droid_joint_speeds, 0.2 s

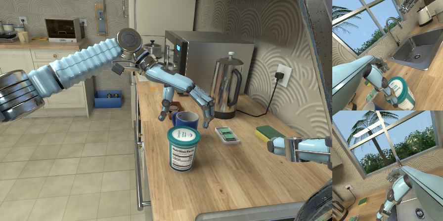R joints 9 104 44 140 -116 85 -37, 471 -282 328, 72 52 -45, 58 -81 -1, 108, tips 16 23 126, 25 155 127, 7 155 127, -11 156 122, -28 156 103. L joints 93 38 -46 44 110 -76 -45, 683 16 165, -4 -7 -100, -33 94 -5, 105, tips 16 -29 128, 25 -151 128, 6 -151 127, -11 -151 123, -28 -155 104. Torso joints 324. Camera 240 -226 438, 74 50 -45, 58 -81 5

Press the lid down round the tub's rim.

[0.00, 0.00, 0.00, 0.00, 0.00, 0.00, 0.00, 0.00, 0.000, 0.000, 0.000, 0.000, 0.000, 0.000, 0.000, 0.000, 0.000, 0.000, 0.000, 0.000, 0.000, 0.000, 0.000, -0.19, 0.37, 0.22, 0.55, 0.13, 0.17, 0.69, 0.00, 0.000, 0.026, -0.010, 0.004, -0.016, -0.003, 0.000, 0.000, 0.000, 0.000, -0.017, -0.003, -0.001, -0.002, 0.000, 0.000]
